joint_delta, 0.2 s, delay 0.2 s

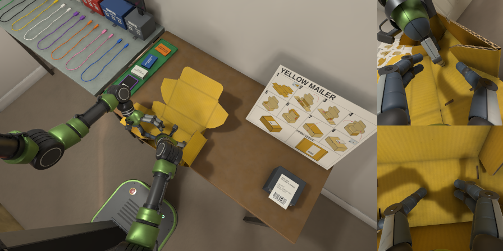R joints -22 -5 87 35 -52 84, 491 -29 823, 45 -4 -89, 5 -100 7, 54, tips 0 -36 145, 12 35 146, -12 35 147. L joints 3 6 70 32 -95 -71, 464 57 860, 12 -92 -37, -53 26 -80, 64, tips 0 40 146, 12 -41 147, -12 -41 147. Torso joints 747. Base. Camera 291 -266 1757, 29 24 -93, 59 -80 -2

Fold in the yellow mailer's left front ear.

R496506479492509503509t500490501i500500500m500499501 L501496512493499517503t500502499i500499500m500500500 T499 B500500500
